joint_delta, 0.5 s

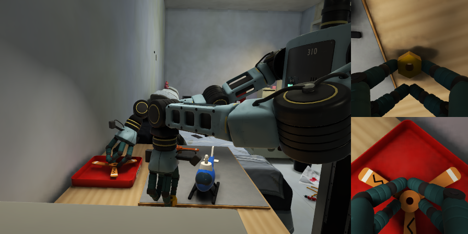R joints 54 10 -31 39 51 -57 52, 701 -147 808, 43 38 -82, 66 -75 0, 0, tips 19 -10 128, 19 5 127, -19 20 131, -19 -20 131. L joints 63 24 -76 79 -115 87 125, 514 99 810, 0 0 -100, 31 95 0, 26, tips 18 21 131, 19 -21 131, -19 -6 126, -19 6 126. Torso joints 686. Base. Camera 516 612 1114, -5 -98 -18, -100 5 3

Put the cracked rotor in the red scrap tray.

R512479505436506532465500t500500500i500500500m500486495r500514495 L500500500500500500500485t500487496i501522491m500505498r500495498 B500500500
